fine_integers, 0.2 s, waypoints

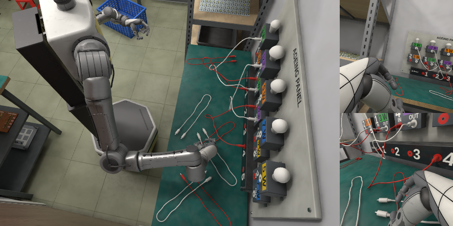R 408 -523 847, 6 67 -74, 100 -9 0, 11, tips 17 32 122, 18 70 123, 7 47 80, -11 43 71. L 360 186 940, 17 -84 -52, -90 8 -43, 11, tips 17 -32 122, 18 -70 124, 7 -47 80, -11 -44 71. Base. Camera 142 -787 1868, 15 42 -90, 92 -38 -2
40797,-52294,84667,-18806,-17257,-7210,1066,1660,3183,12216,1807,7015,12334,658,4722,7986,-1101,4315,7082,35952,18581,93989,14254,-19730,12473,1086,1655,-3157,12220,1777,-7019,12395,710,-4706,7958,-1078,-4389,7094,0,0,0

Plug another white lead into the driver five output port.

40953,-51324,84153,-18713,-17320,-7175,1073,1657,3180,12214,1801,6987,12324,651,4756,8047,-1103,4314,7092,35967,18558,93987,14245,-19728,12492,1114,1608,-3179,12216,1789,-7048,12299,707,-4717,7980,-1081,-4400,7083,15,-6,-1
